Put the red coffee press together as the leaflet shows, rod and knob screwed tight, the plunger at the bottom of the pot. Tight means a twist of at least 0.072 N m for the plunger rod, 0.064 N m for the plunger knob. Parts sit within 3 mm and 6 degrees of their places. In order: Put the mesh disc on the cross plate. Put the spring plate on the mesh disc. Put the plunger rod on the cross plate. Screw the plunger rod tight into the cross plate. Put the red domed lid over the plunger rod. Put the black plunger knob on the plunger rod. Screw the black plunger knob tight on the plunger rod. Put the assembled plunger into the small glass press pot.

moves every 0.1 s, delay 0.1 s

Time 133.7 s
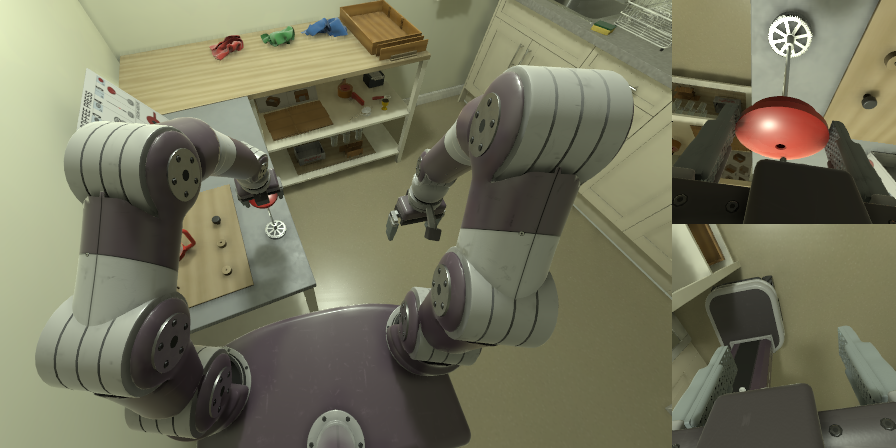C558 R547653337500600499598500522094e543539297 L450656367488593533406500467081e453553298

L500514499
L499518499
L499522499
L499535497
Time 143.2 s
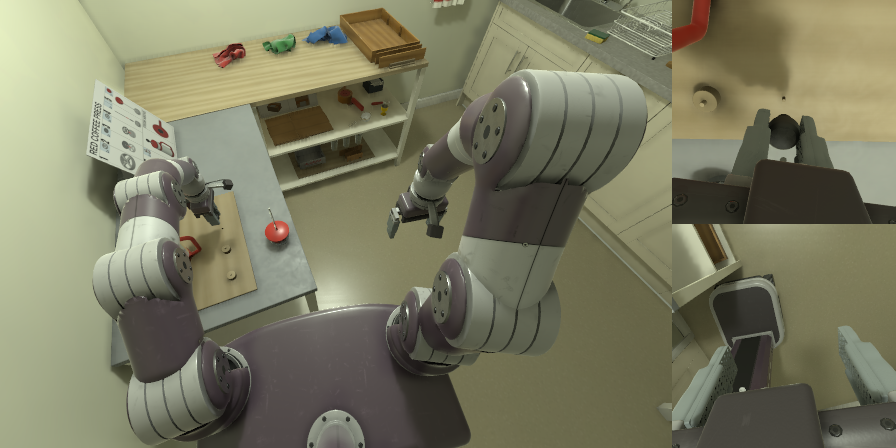C558 R548650337500600500598500522094e543537294 L399694374500600500480500598026e421596321

R501479499e500479502 L501479499e500480500
R501478499e500479501 L500478499e500480500
R500478498e500479501 L500477499e500480500
R500479498e500479501 L500478499e500480500
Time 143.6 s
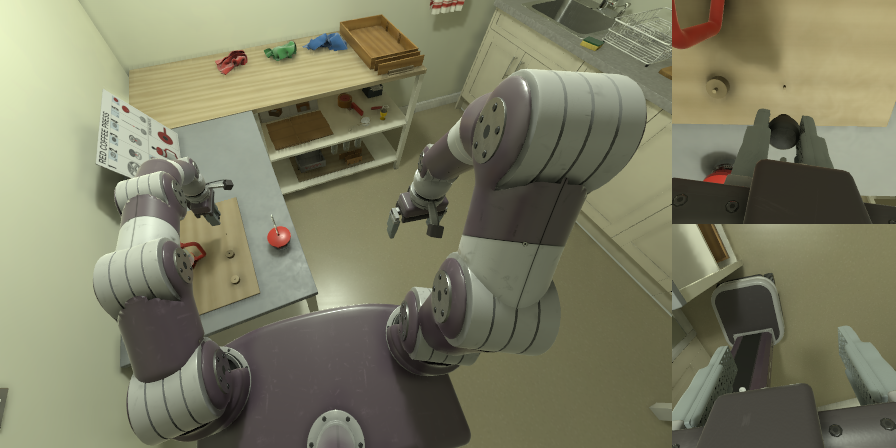C558 R548650337500600499598500522094e543537294 L399694374500600500480500598026e421596321

R500478499e500479501 L500477499e500479500
R500479499e500479502 L501479499e500480500
R501478499e500478501 L501478499e500479500
R501478499e500478501 L500478499e500480500
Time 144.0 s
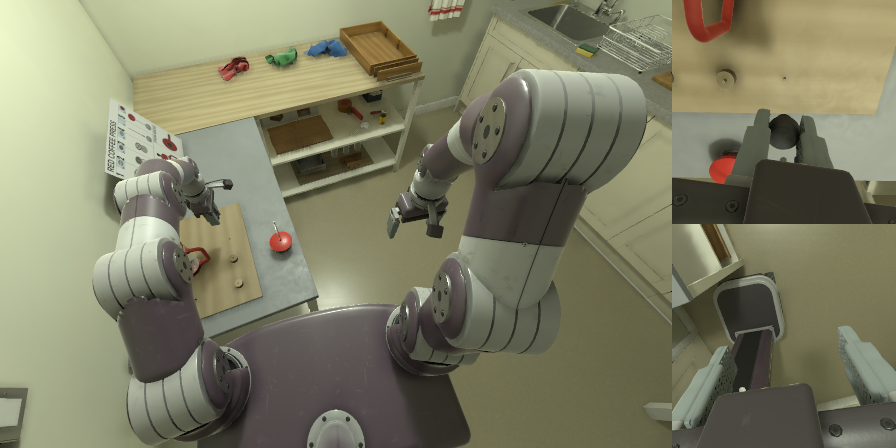C558 R548650337500600500598500522094e543537294 L399695374500600500480500598026e421596321

R500478499e500479501 L500477499e500480500
R500480499e500480502 L500480498e500481501
R500484499e501482506 L500484499e500485501
R500491499e501488505 L500491499e500492501
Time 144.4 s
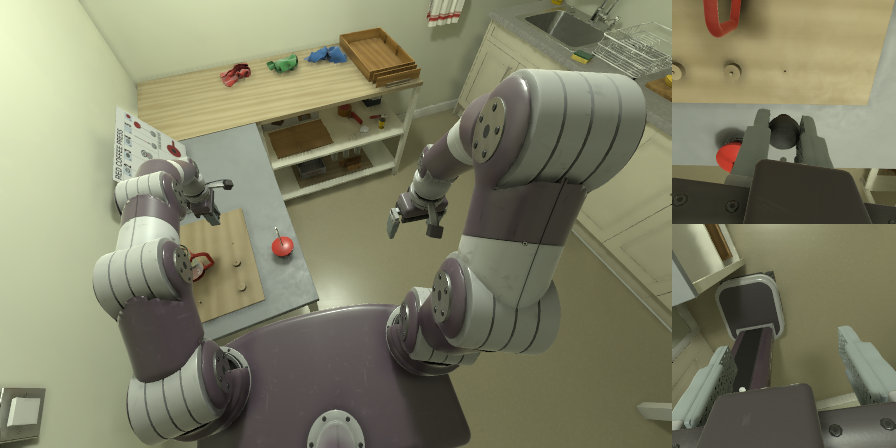C558 R548650337500600500598500522094e543537295 L399695374500600500480500598026e421597321

hold
R501499499
hold
hold
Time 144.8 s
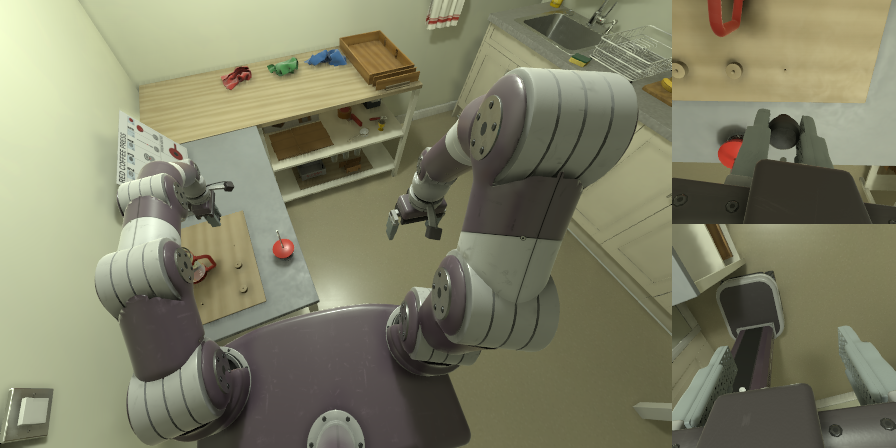C558 R548652337500600499598500522094e543539295 L399696374500600500480500598026e421598321

hold
L508498498500496500500
L516497497500491500500
L529496496500483500500
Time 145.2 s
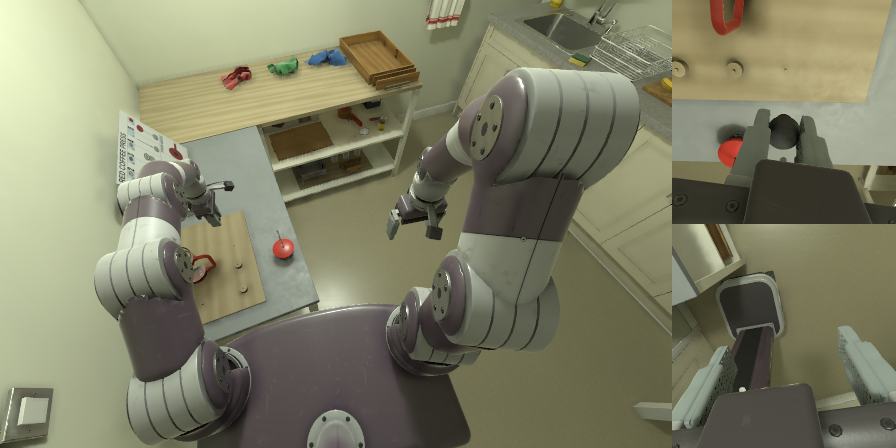C558 R548651337500600499598500522094e543539295 L401696374500600500476500597026e423597321

L542495494500476500500
L552494492500471500500
L557493491500468500500
L559493491500466500500
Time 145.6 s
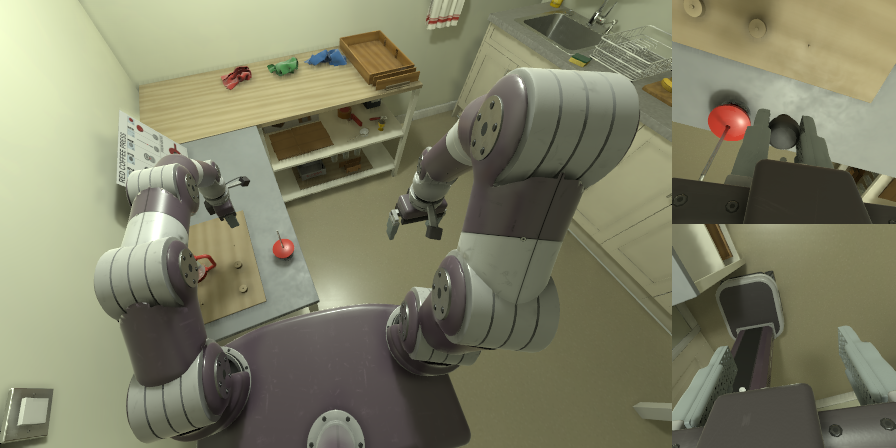C558 R548651337500600499598500522094e543539295 L420694372500600500442499581026e434589321

L558493491500466500500
L552495492500470499500
L542497493500476499500
L528498495499483499500
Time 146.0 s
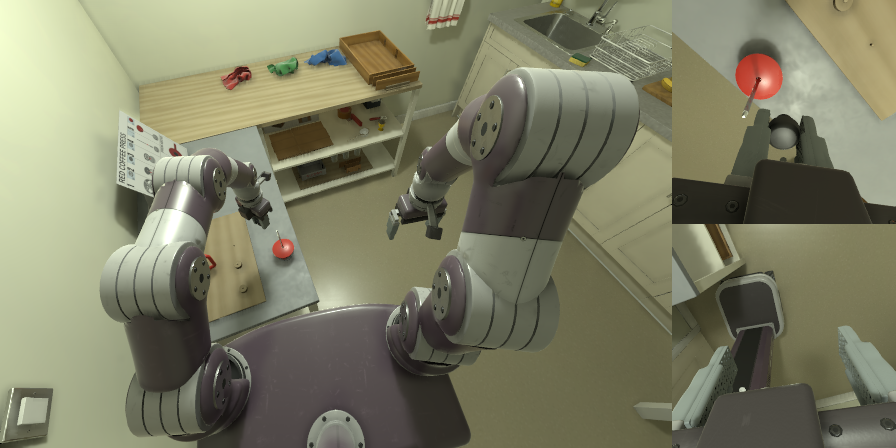C558 R548651337500600499598500522094e542539296 L443692369499600501411499546026e447584320

L516499497499490499500
L506500499500496500500
hold
hold
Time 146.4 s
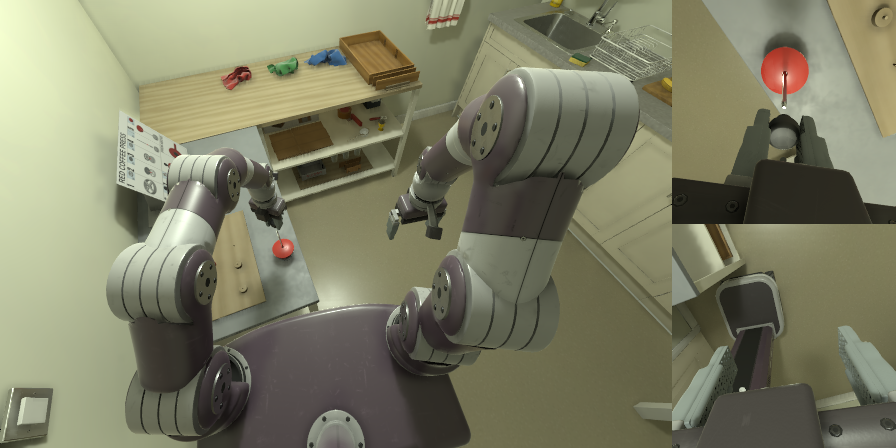C558 R548651337500600499598500522094e543539296 L450692368499600500406499534026e450584320

hold
L500502498
L499506497
L499509497
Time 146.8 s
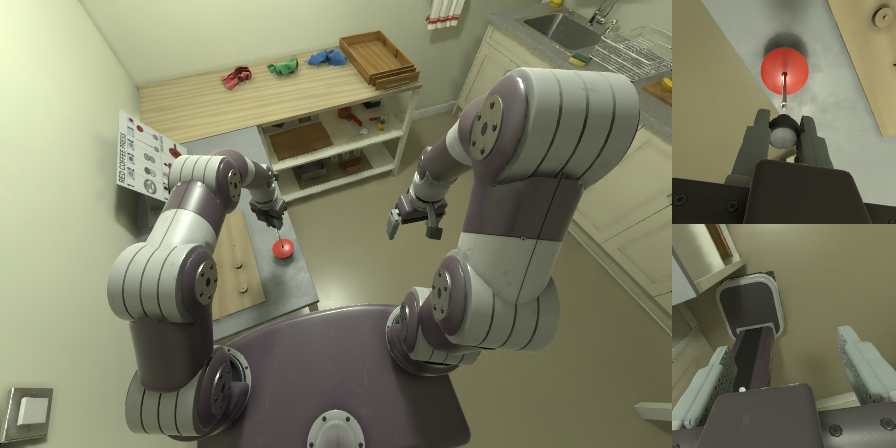C558 R548651337500600499598500522094e543539296 L449693368499600500406499534026e450585320

L499511498
L499510498
L499508499
L500506499
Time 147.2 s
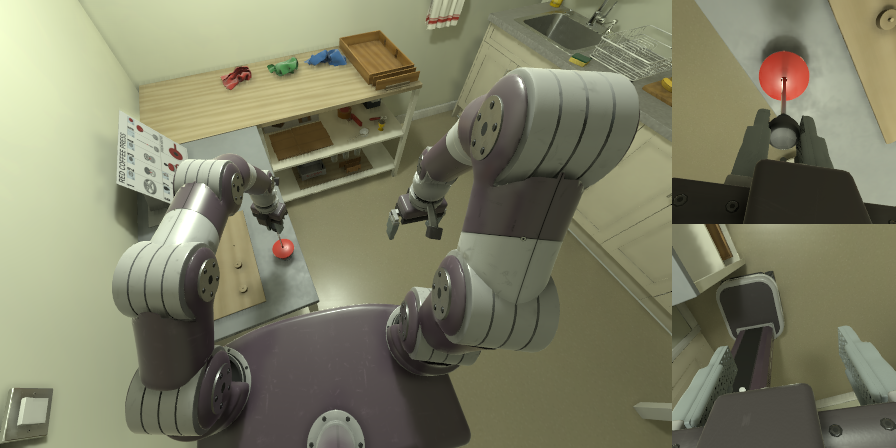C558 R548651337500600499598500522094e543539295 L449698367499600500406499534026e449588321

L500504499
L500504499
L499503499500504500500
L499502498500523500500
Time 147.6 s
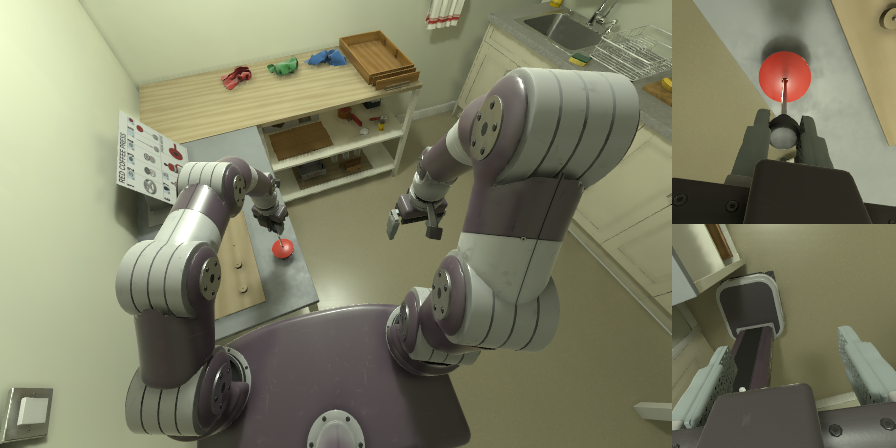C558 R548651337500600500598500522094e543539296 L449700368499600500407500536026e449590322

L500502498500545500500
L500502498500556500500
L500502499500558500500
L500502499500558500500
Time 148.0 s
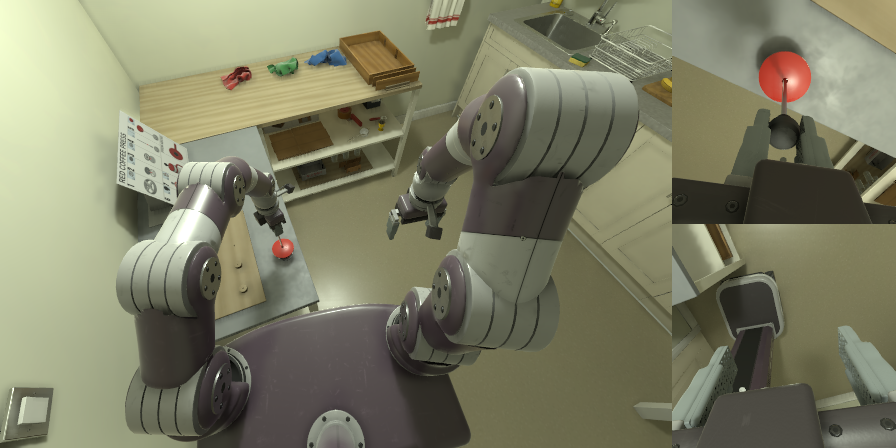C558 R548651337500600499598500522094e543539296 L449700368499600500457500590026e449590322

L500502498500557499500
L500502498500558499500
L500502498500558500500
L500502498500558500500
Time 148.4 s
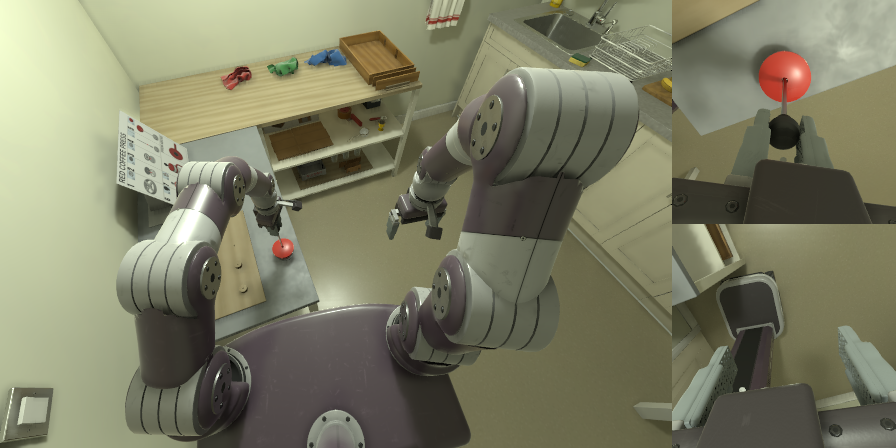C558 R548651337500600499598500522094e543539296 L449700368499600500540500592026e449590322

L500502498500558500500
L500502498500558500500
L500502498500558499500
L500502498500558499500
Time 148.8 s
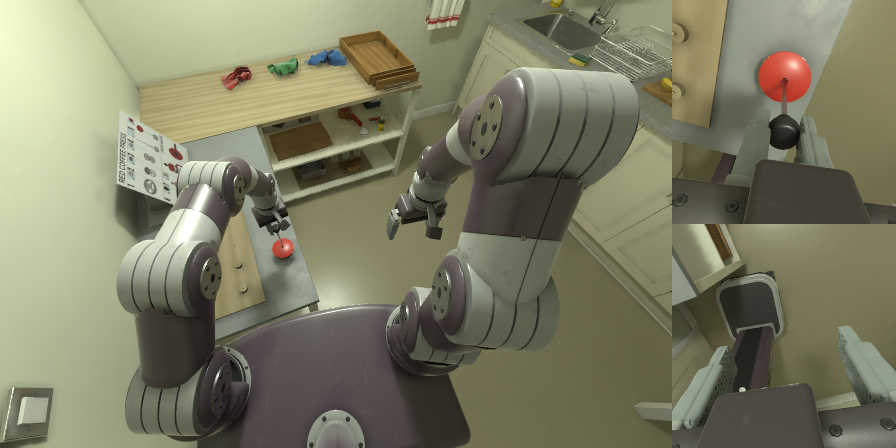C558 R548651337500600499598500522094e543539296 L449700368500600501596500529026e449589322

L500502497500558500500
L500502497500558500500
L500502497499557500500
L500502498499558500500
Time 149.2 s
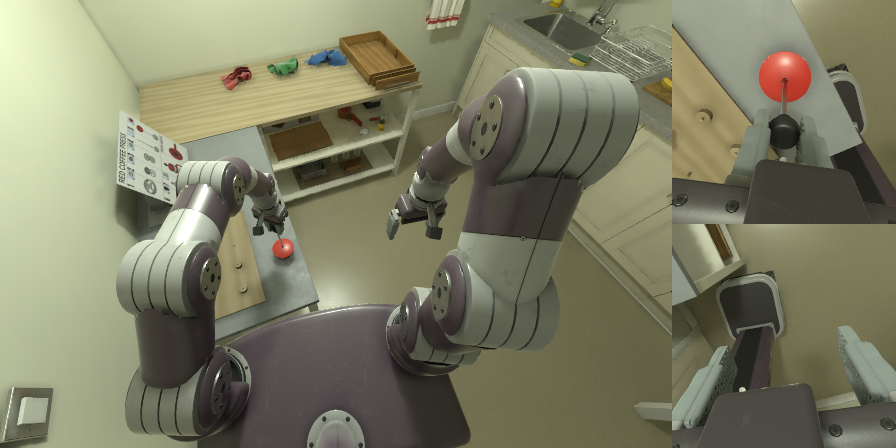C558 R548651337500600499598500522094e543539296 L449700368499600501584501446026e449589322

L500502497499558500500
L499502497499558500500
L499502497499558500500
L500502497499558500500
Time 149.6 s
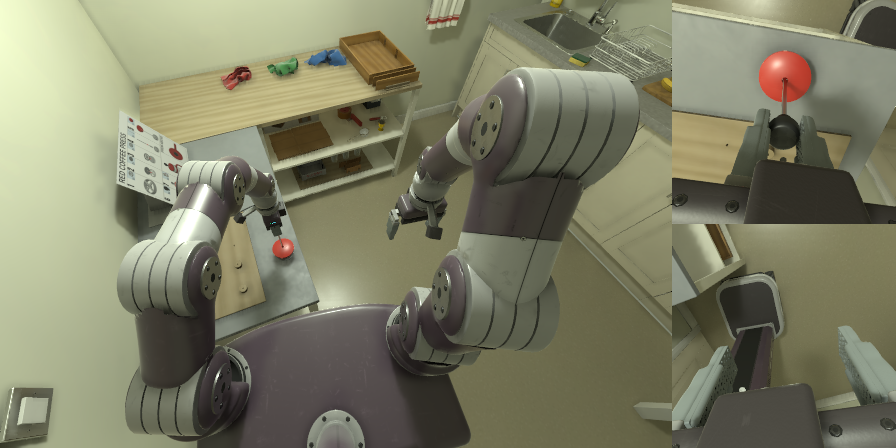C558 R548651337500600499598500522094e542539296 L449700368500600501513501401026e449589322

L500502497499558500500
L499502497499558500500
L499502497499558500500
L499502497499558500500
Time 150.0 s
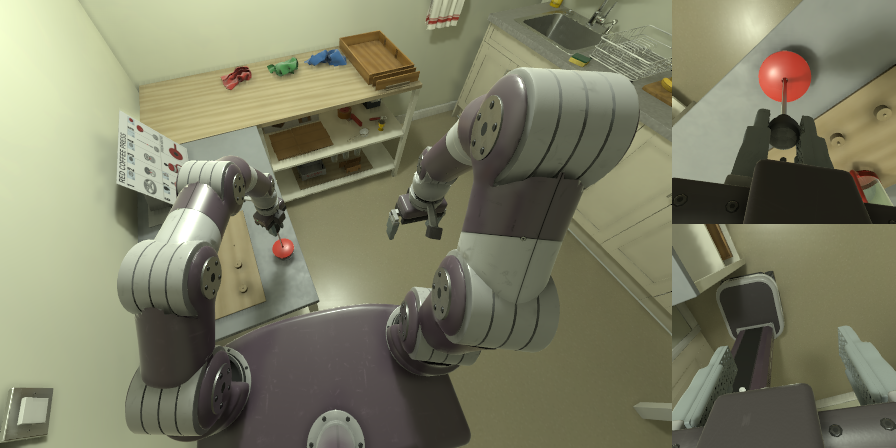C558 R548651337500600499598500522094e543539296 L449700368500600501433501426026e449589322

L499502497500554500500
L499502497500534500500
hold
hold
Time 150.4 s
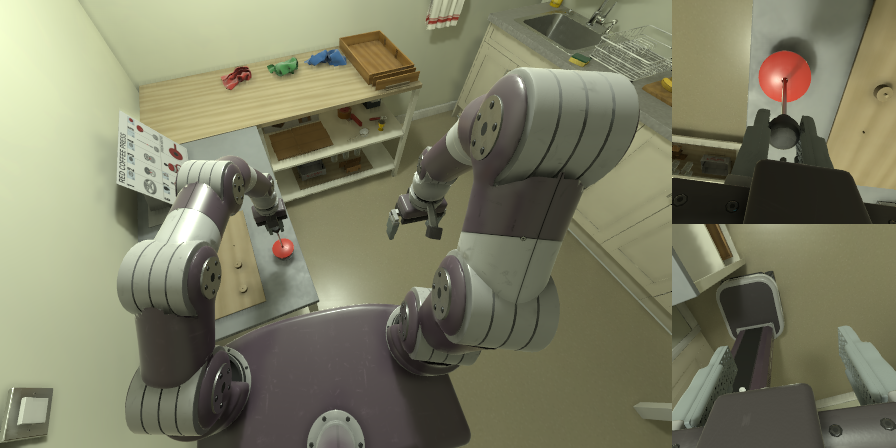C558 R548651337500600499598500522094e542539296 L449700368500600501405500468026e449589322

hold
L499499499500500500500
hold
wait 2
L500501498500502500514
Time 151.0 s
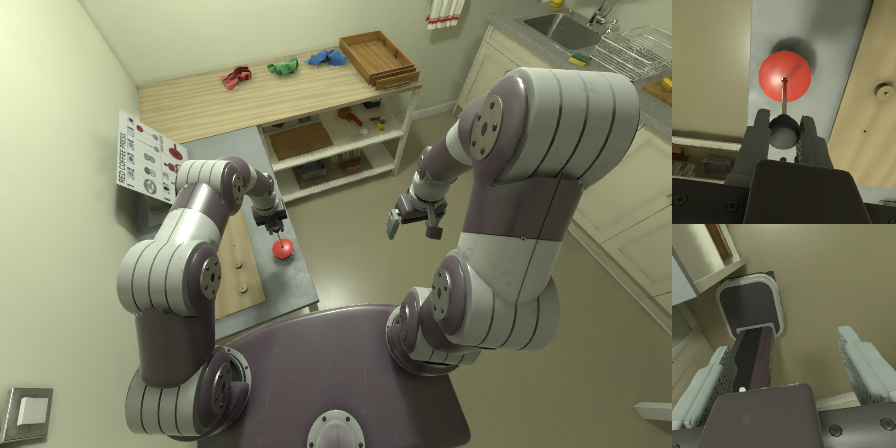C558 R548651337500600499598500522094e543539295 L449700368500600501405501468026e449589322

L500502497500499501512
L500500498500478501500
L500498499500455500500
L500497499500445500500
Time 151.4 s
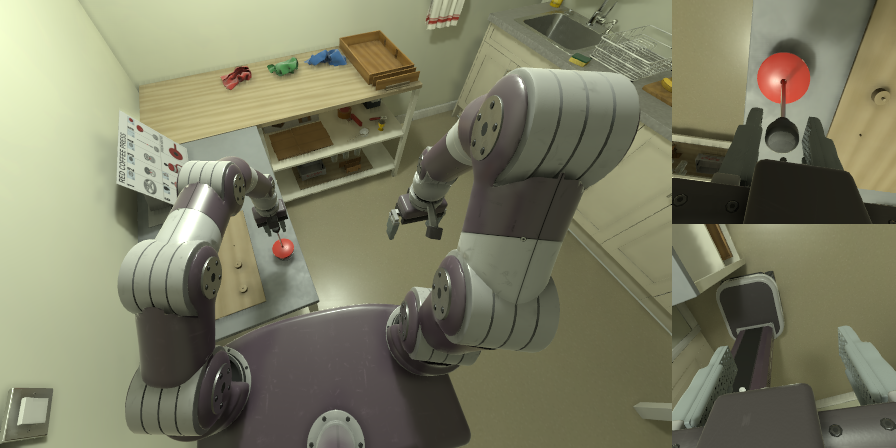C558 R548651337500600499598500522094e543539295 L449701368500600501414500448038e449589322

L499498499500443500500
L500499499500443500500
L500500499500443500500
L500499499500443500500
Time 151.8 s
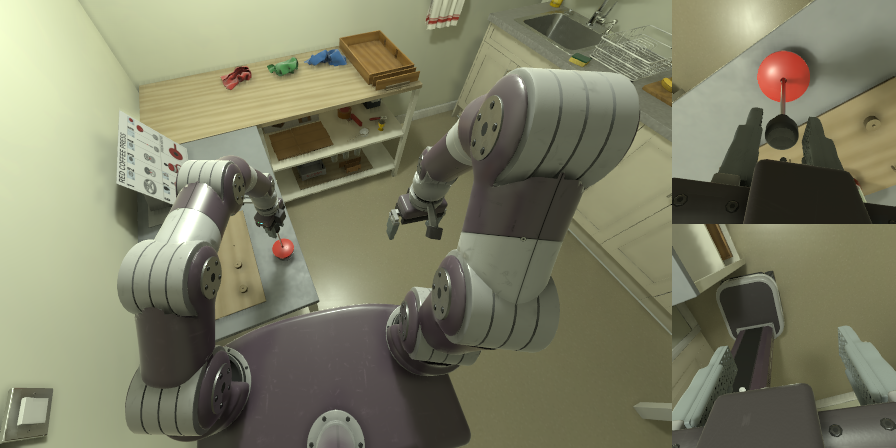C558 R548651337500600499598500522094e543539295 L449700368500600500483500401038e449589322

L499499498500443500500
L499499498500443500500
L500499499500443500500
L500499499500442500500
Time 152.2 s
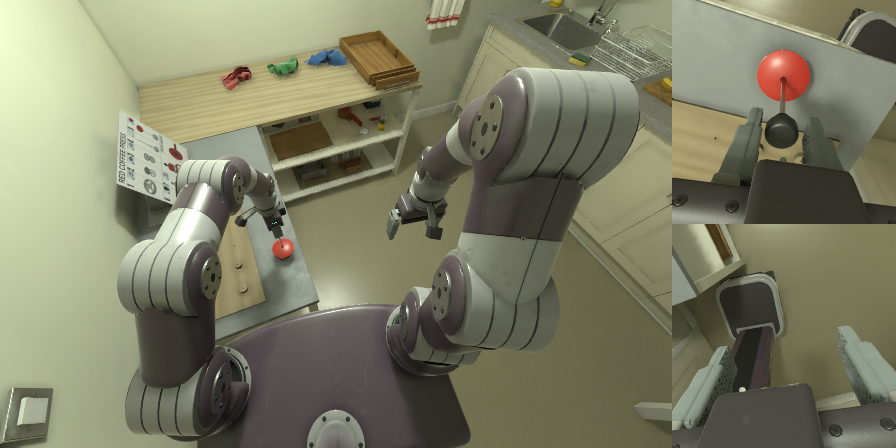C558 R548651337500600499598500522094e543539295 L449700367500600500564501423038e449589322

L500500499500443500500
L500500499500443500500
L500499499500443500500
L499499499500443500500
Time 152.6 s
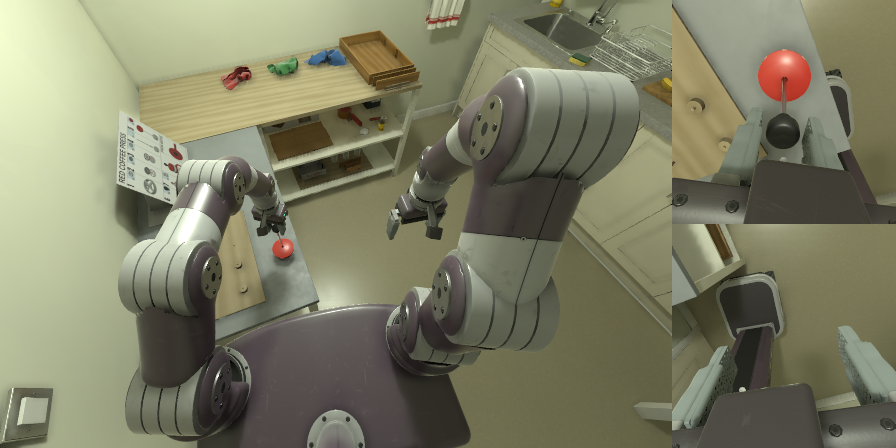C558 R548651337500600499598500522094e543539295 L449700368500600500600500499038e449589322

L499499498500442500500
L500499498500443500500
L500499499500443500500
L500499499501443500500
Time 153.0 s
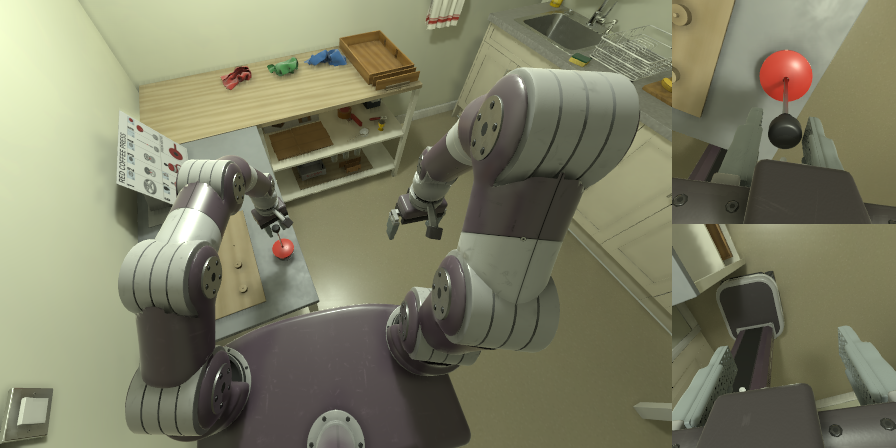C558 R548651337500600499598500522094e543539295 L449700367500600500566500575038e449589322

L500499499501443500500
L500499499500443500500
L499500499500443500500
L499500499500443500500
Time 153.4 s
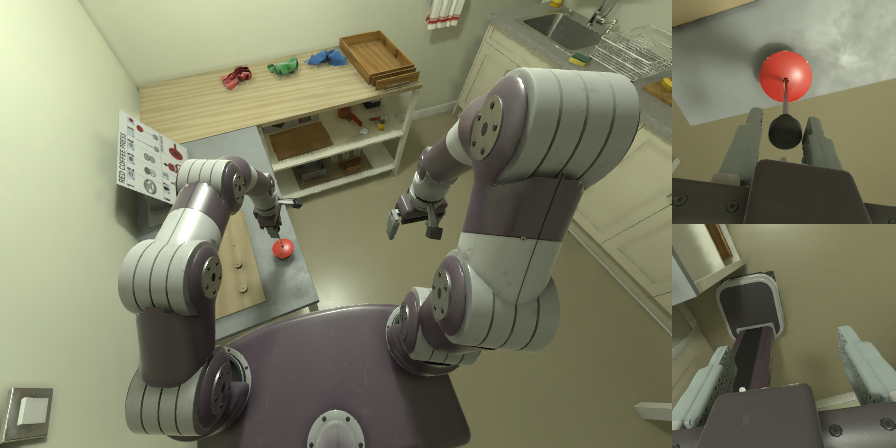C558 R548651337500600499598500522094e543539295 L449700368500600500485500599038e449589322

L500499499500443500500
L500499499500443500500
L500499499500446501462
L500499499500465501500
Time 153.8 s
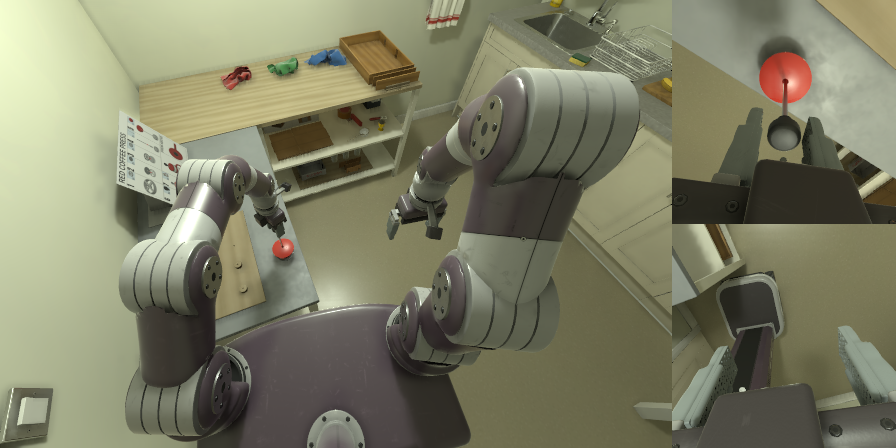C558 R548651337500600499598500522094e543539295 L449700368500600500415500553038e449589323

L500499499501486500500
hold
hold
hold
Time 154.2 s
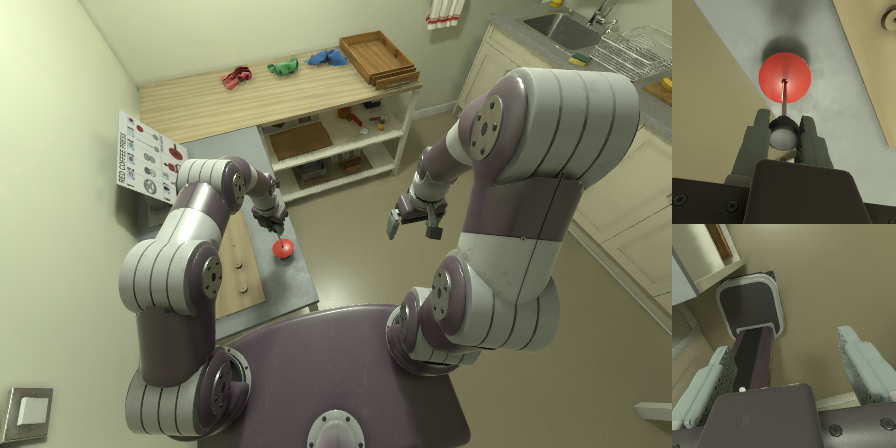C558 R548651337500600499598500522094e543539295 L449700368500600500406500533026e449589322

hold
L500500499500524500500
L500500499500549500500
L499500498500558500500
L499500498500559500500
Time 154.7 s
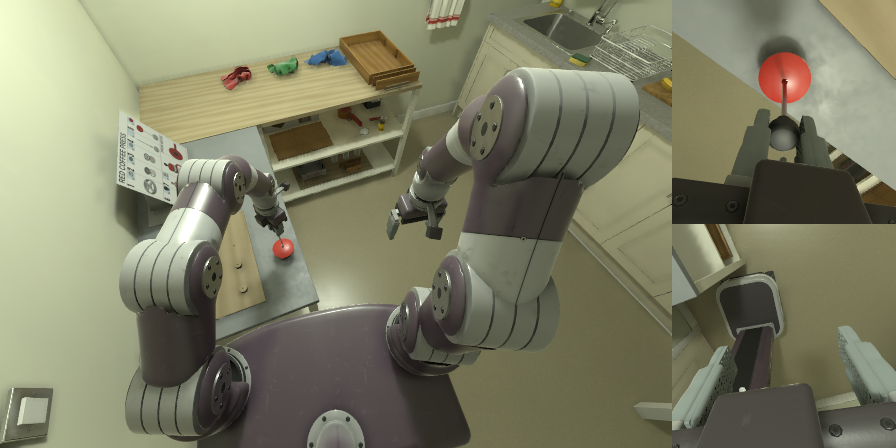C558 R548651337500600499598500522094e543539296 L449700368500600500440500580026e449589323

L499500498500559500500
L500501498500558500500
L500501498500558500500
L500501498499559500500
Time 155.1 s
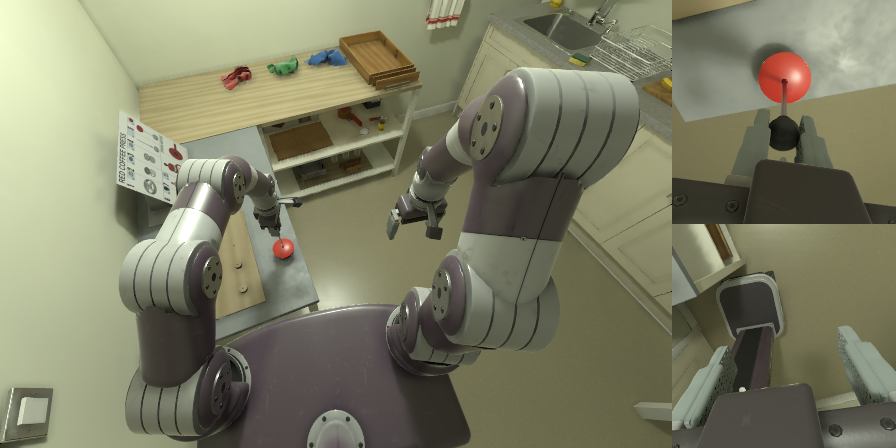C558 R548651337500600499598500522094e543539296 L449700368499600501523499597026e449589322

L499501498499559500500
L499501498499559500500
L499501498499558500500
L499501498499558500500
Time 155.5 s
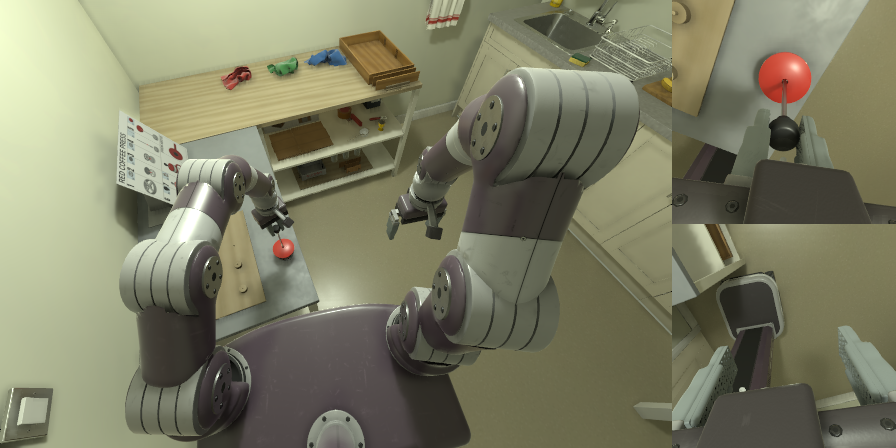C558 R548651337500600499598500522094e542539296 L449700368500600500590500544026e449589323

L499501498500559500500
L499501498500559500500
L499501498500558500500
R499499499 L499501499500558500500
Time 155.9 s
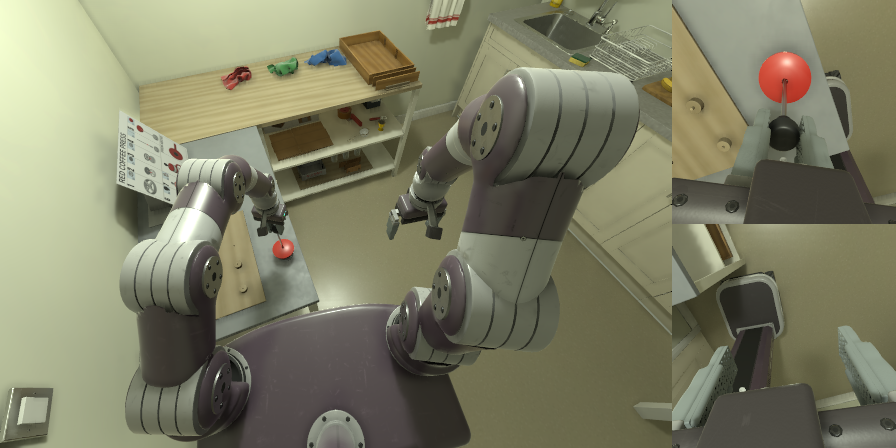C558 R548651337500600499598500522094e542539296 L449700368500600501591500458026e449589323

L499501499500559500500
L499501499500559500500
L499501499500558500500
L499501499500558500500
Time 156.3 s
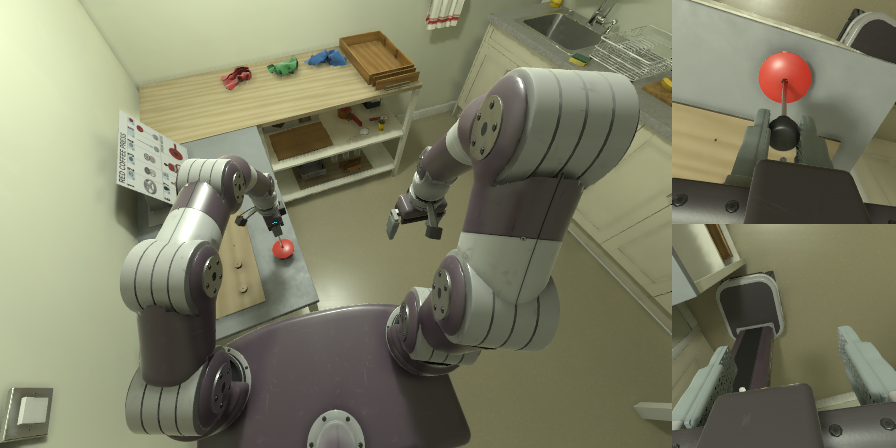C558 R548651337500600500598500522094e542539296 L449700368500600500525500403026e449589323

L499501499500558500500
L499501499500555500515
L499501499501536500512
L499500499501511500500
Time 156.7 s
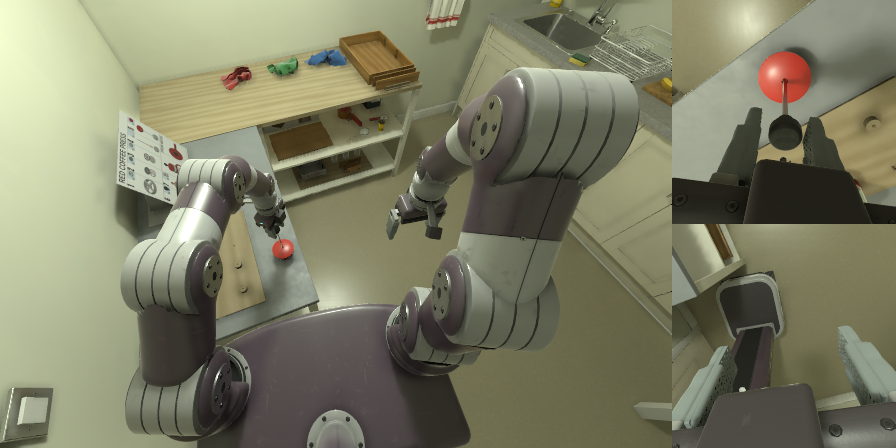C558 R548651337500600499598500522094e543539296 L449701368500600500453500412040e449589323

L500498498500479501500
L500497498500454501500
L500497499500443500500
L500499499500441500500
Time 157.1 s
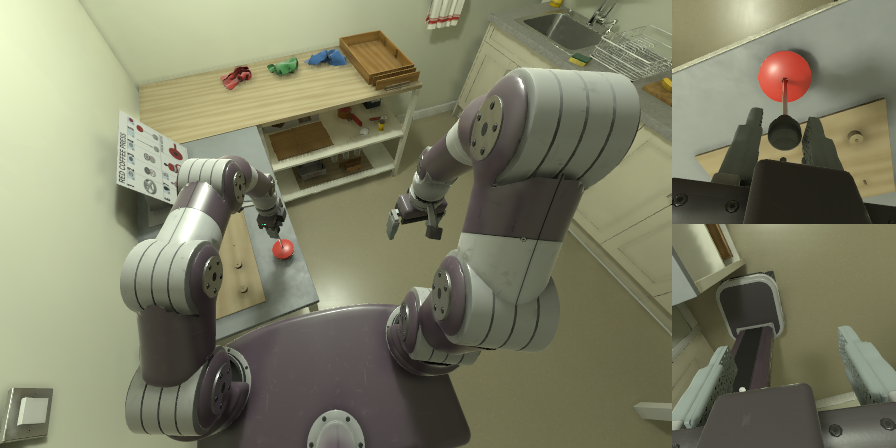C558 R548651337500600500598500522094e543539295 L449700367500600500505500400038e449589323

L499500499500441500500
L499499500500441500500
L500499499500441500500
L500499499500442500500
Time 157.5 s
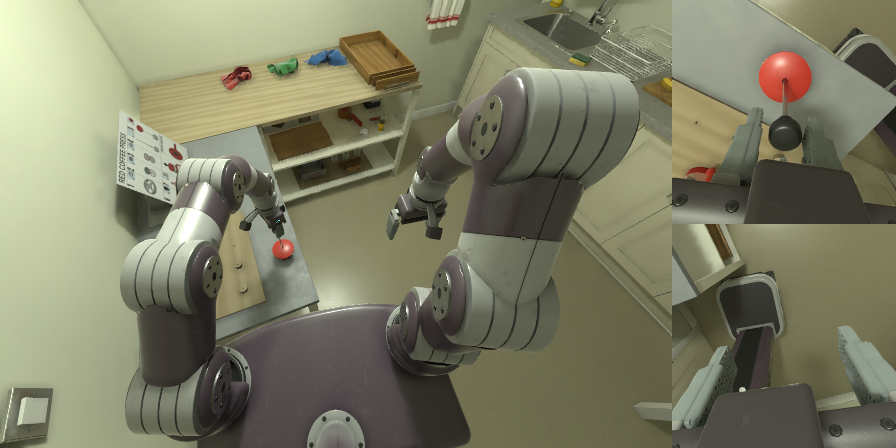C558 R548651337500600499598500522094e543539295 L449700367500600500581500442038e449589323

L500499499500442500500
L500499499500442500500
Re500500502 L500499499500442501500e500503497
L500499499500441501500
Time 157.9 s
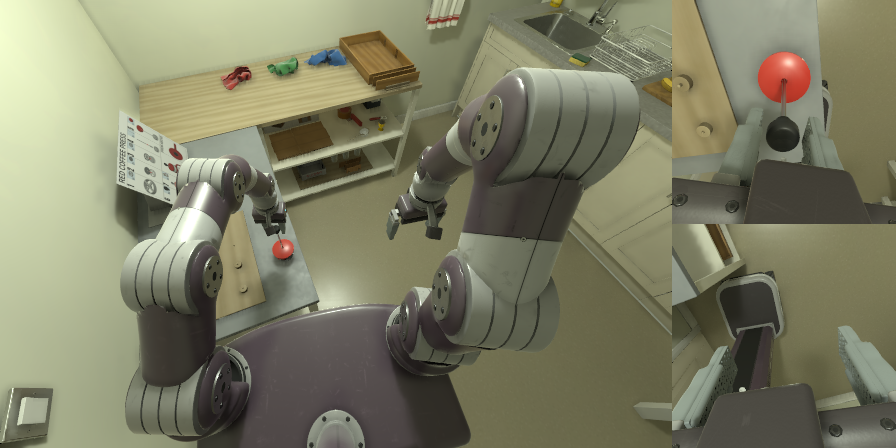C558 R548651337500600499598500522094e543538296 L449700368500600500597500525038e449589322

L500499498501441500500
L499499498501441500500
L499499499500441500500
L500499499500442500500
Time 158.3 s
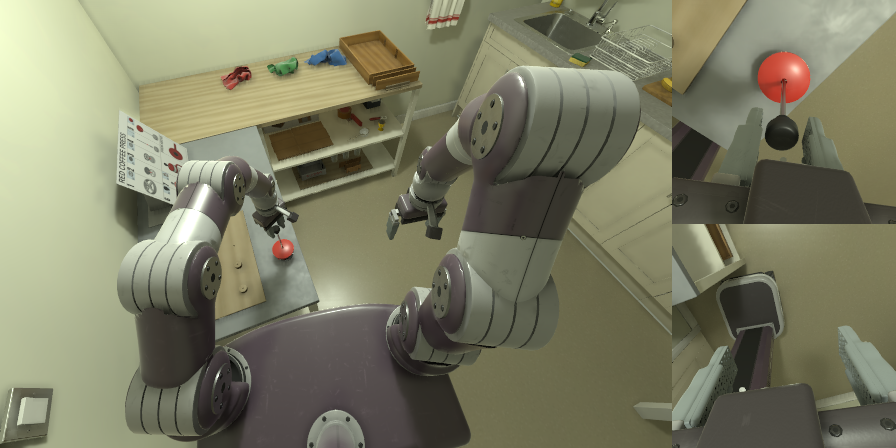C558 R548651337500600499598500522094e543538296 L449700368499600500541500591038e449589322

L500500499500442500500
L500500499500442500500
L499499498501441500500
L499499498501441500500
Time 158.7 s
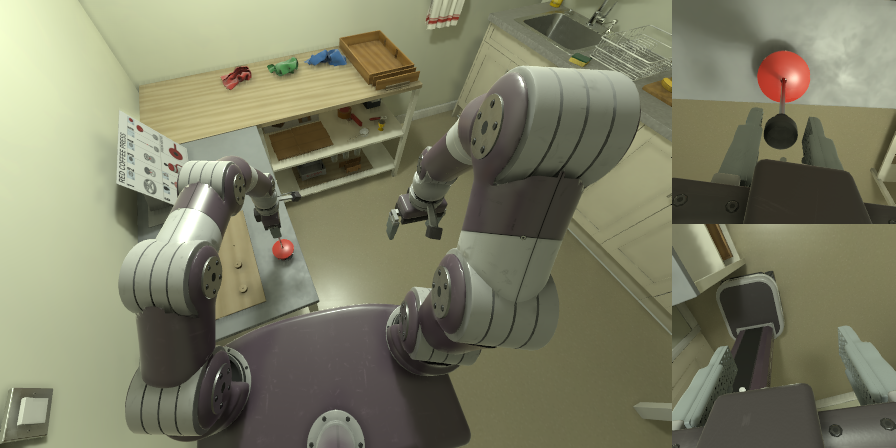C558 R548651337500600499598500522094e543538296 L449700367500600500456500590038e449589322

L500499499500442500500
L500499499500446500462
L500499499500464500500
L500499499500485500500
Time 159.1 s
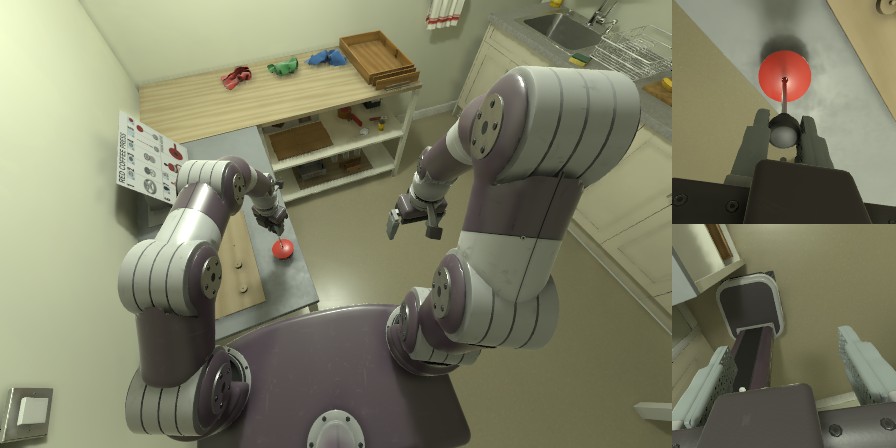C558 R548651337500600499598500522094e543538296 L449700368500600500407500536026e449589322

hold
L500499498500500500500
hold
hold
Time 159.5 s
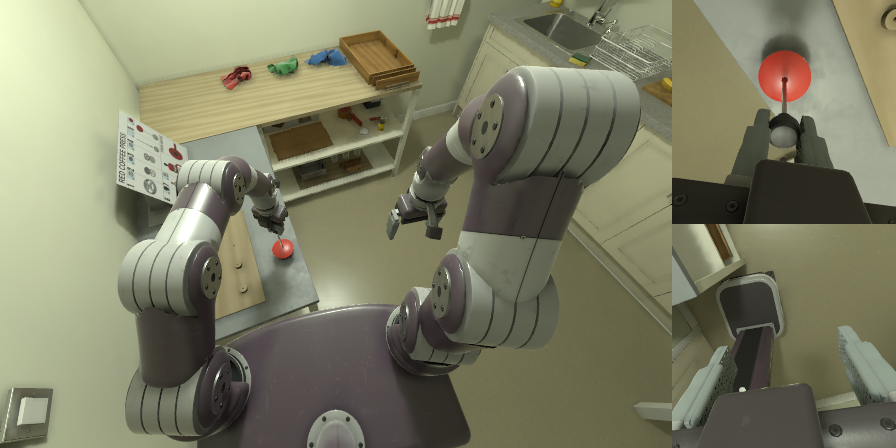C558 R548651337500600499598500522094e543538296 L449700367500600500406500534026e449589322

L499500499500524500500
L499501499500549500500
L500501499500558500500
L500501499500558500500
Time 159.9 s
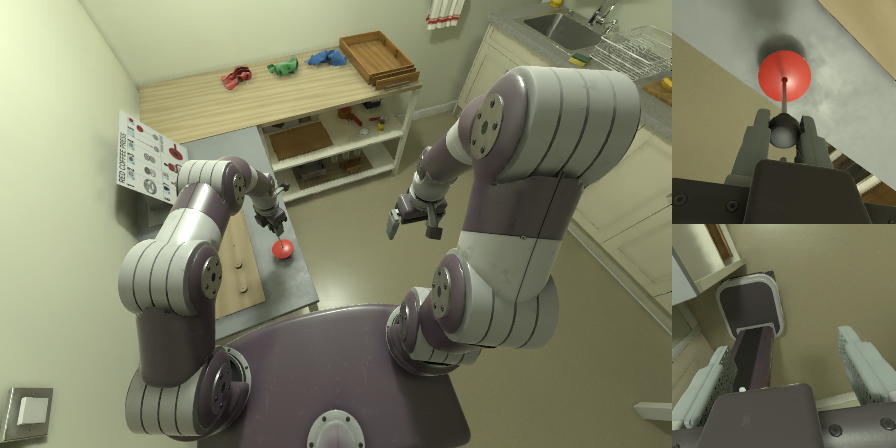C558 R548651337500600500598500522094e542538296 L449700368500600500440500580026e449589323

L499501499500559500500
L499501499500559499500
L499501499500559499500
L499501499500559500500
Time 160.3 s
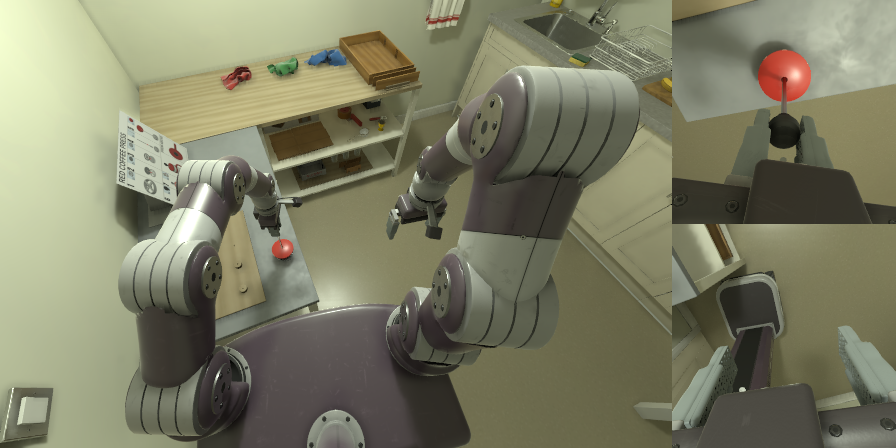C558 R548651337500600499598500522094e543538296 L449700368500600500523500597026e449589323

L500501499500558500500
L500501499500559500500
L500501500500559500500
L500501500500558499500
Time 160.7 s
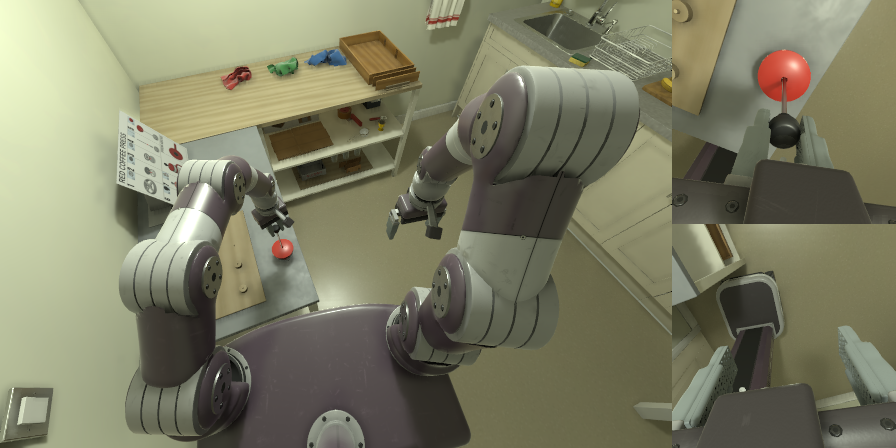C558 R548651337500600500598500522094e543538296 L449700368499600500590501544026e449589323

L500501499500559499500
L500502499501559499500
L500502499501559499500
L500502499500559500500
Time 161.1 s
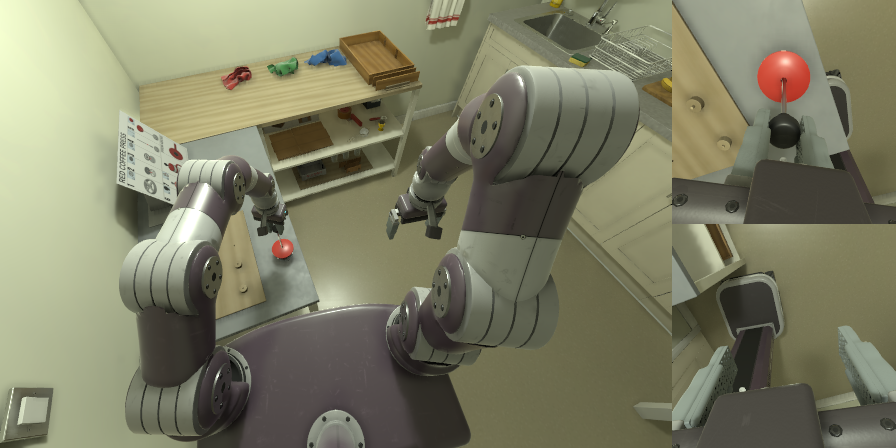C558 R548651338500600499598500522094e543538296 L449700368500600500591500458026e449589323

L500502499500559500500
L500502499500559500500
L500502499500559500500
L500502499500559500500
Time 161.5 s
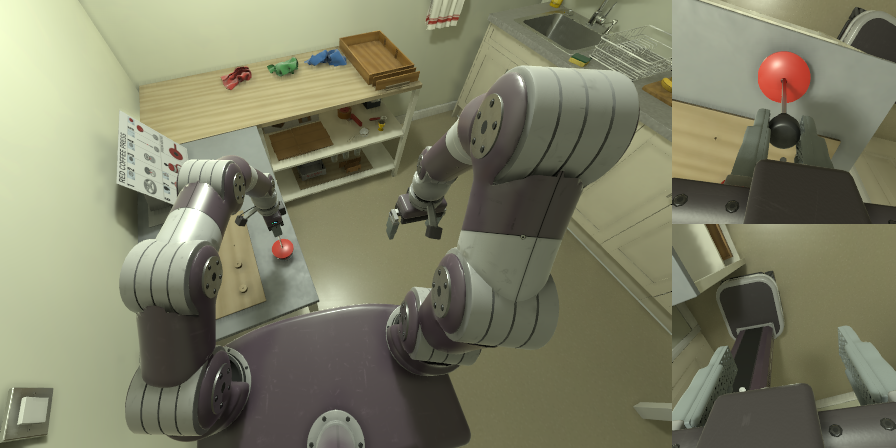C558 R548651338500600499598500522094e543538296 L449700368499600500525500403026e449589323

L500502499500559499500
L500502499500555499515
L500502499501535500512
L500501499501510500500
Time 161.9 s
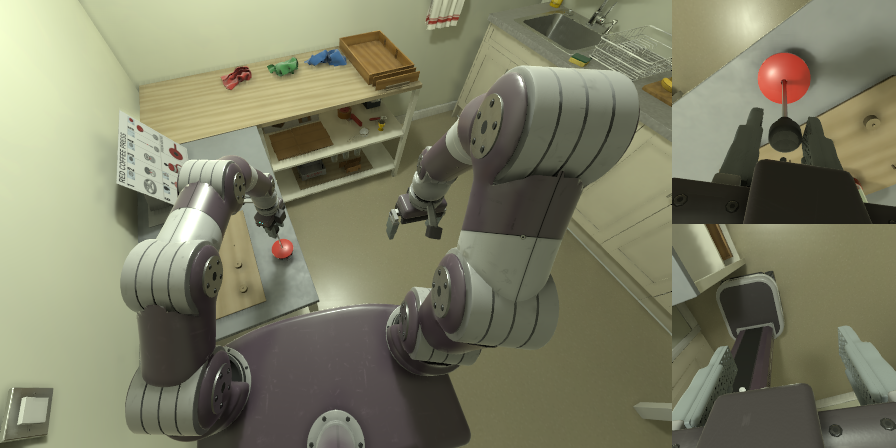C558 R548651337500600499598500522094e543538296 L449701368499600500453500412038e449590323

L500497499501479500500
L500497499501454500500
L500498498500444500500
L500499498500442500500
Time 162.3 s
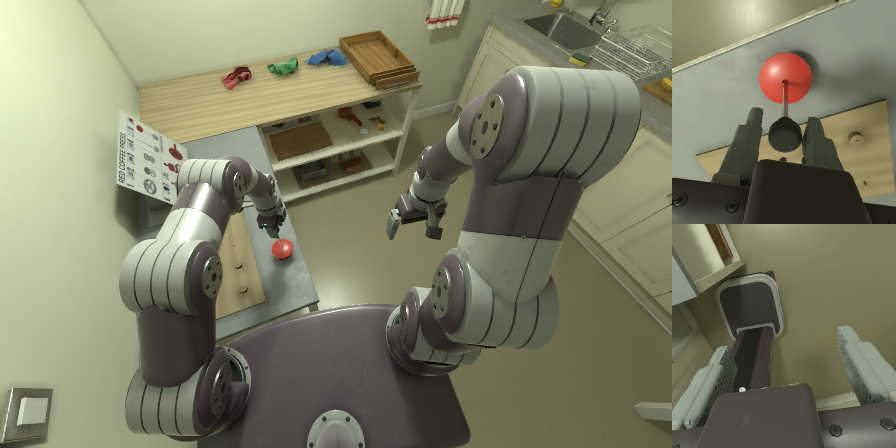C558 R548651337500600500598500522094e543538296 L449701368500600500505500400038e449589323

L499499499500441500500
L499499499500441500500
L500499499500441500500
L500499499500442500500
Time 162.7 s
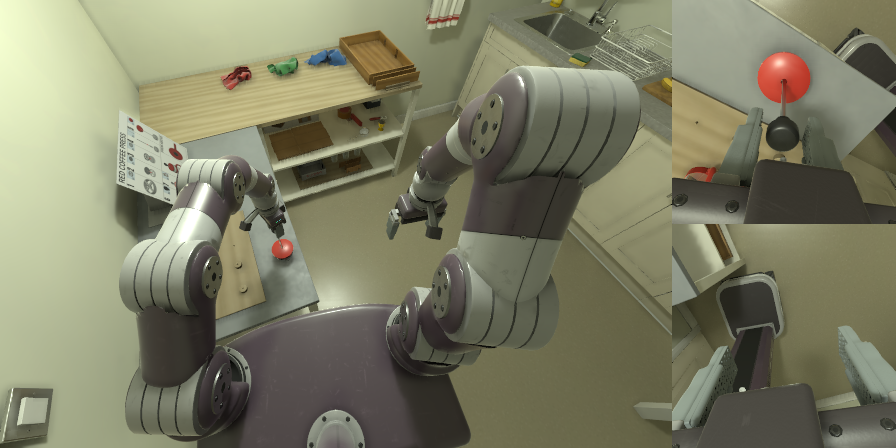C558 R548651337500600499598500522094e543538296 L449700368500600500581500441038e449589322

L500499499500441500500
L500499499500441500500
L500500499500442500500
L499500499500442500500
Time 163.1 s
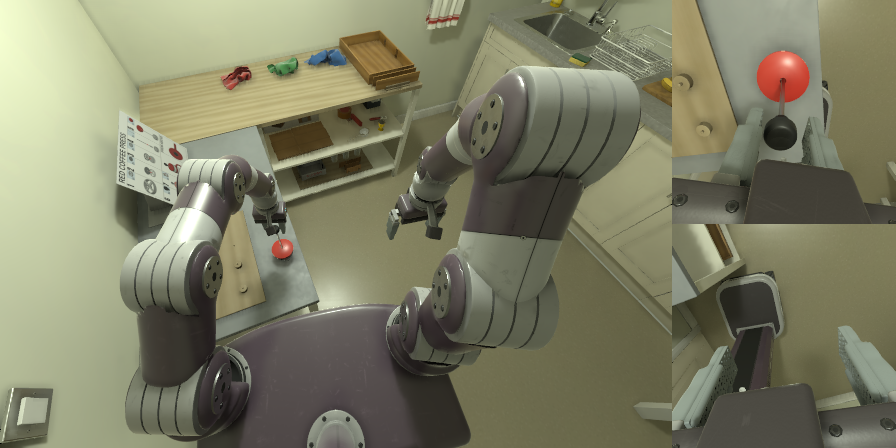C558 R548651337500600499598500522094e543538296 L449701368500600500597500526038e449589323

L499499498501442500500
L500499498501441500500
L500499499500442500500
L500499499500442500500
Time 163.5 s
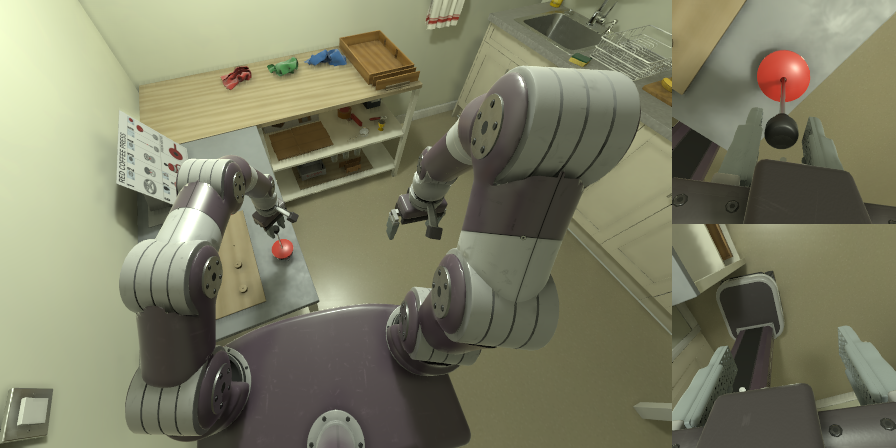C558 R548651337500600499598500522094e543538296 L449701368500600500542500591038e449589323

L500499499500441500500
L500499499500441500500
L499499499500442500500
L499499499501442500500
